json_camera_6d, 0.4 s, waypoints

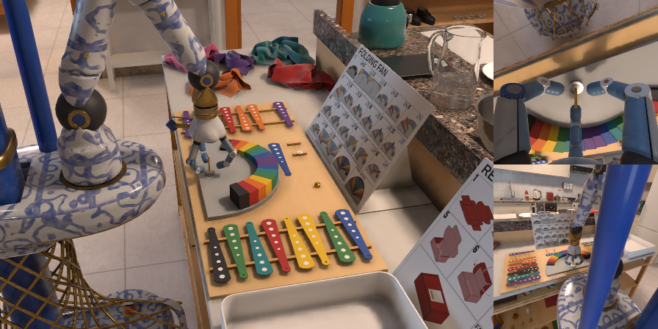R -96 7 1387, 1 85 52, 62 -41 66, 38, tips 0 -27 132, 23 13 133, -23 13 133. Base. Camera 1573, -2 -85 -52
{"arm": {"position": [-0.096, 0.007, 1.387], "rotation": [-0.781, -0.317, 0.538, 0.624, -0.415, 0.662], "gripper": 0.038, "thumb": [0.000, -0.027, 0.132], "index": [0.023, 0.013, 0.133], "middle": [-0.023, 0.013, 0.133]}, "base": [0.000, 0.000, 0.000]}

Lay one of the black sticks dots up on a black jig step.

{"arm": {"position": [-0.098, -0.044, 1.396], "rotation": [-0.641, -0.391, 0.660, 0.767, -0.346, 0.540], "gripper": 0.039, "thumb": [0.000, -0.028, 0.132], "index": [0.024, 0.014, 0.133], "middle": [-0.024, 0.014, 0.132]}, "base": [0.000, 0.000, 0.000]}
